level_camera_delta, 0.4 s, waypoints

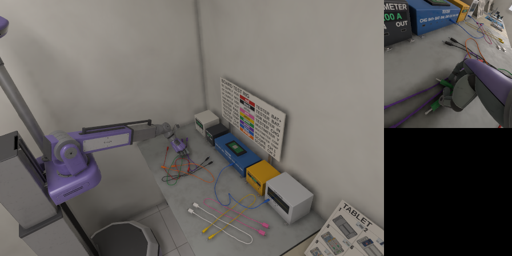R -178 1096 1282, 15 96 25, 62 10 -78, 7, tips 17 30 104, 18 67 105, 6 37 87, -9 31 78, -19 32 70. Base. Camera 1098, -7 57 82, 99 12 0

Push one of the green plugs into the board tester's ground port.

R499500499500500500498t500503500i500498500m500500500r500500500l500500500 B500500500
